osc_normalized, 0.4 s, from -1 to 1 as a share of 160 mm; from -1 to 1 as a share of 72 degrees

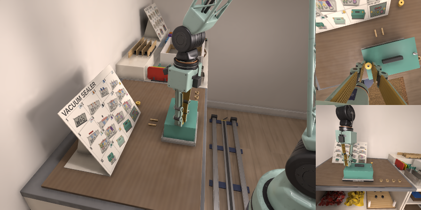R 434 -244 139, -1 0 -100, -36 -93 0, 27. Base. Camera 383 480 674, 17 -82 -55, -98 -22 2

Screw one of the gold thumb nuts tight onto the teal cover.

[0.000, 0.000, 0.000, 0.000, 0.001, -0.489, 0.76, 0.000, 0.000, 0.000]
